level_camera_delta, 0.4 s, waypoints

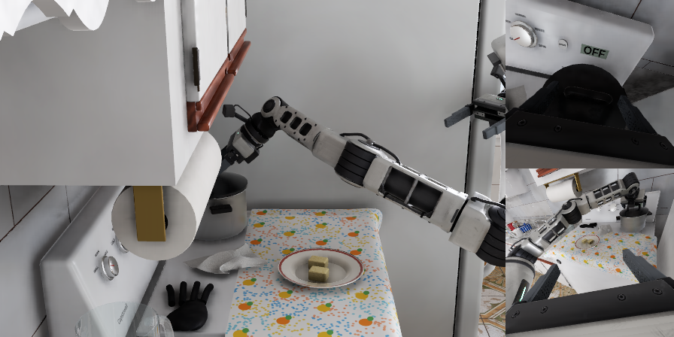R 487 449 1562, -84 28 -46, -48 1 88, 110. L -110 542 1578, -75 65 5, 7 0 100, 103. Camera 694, -1 33 95, 100 2 0

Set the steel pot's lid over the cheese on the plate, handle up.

R500500500 L494505501500500500500
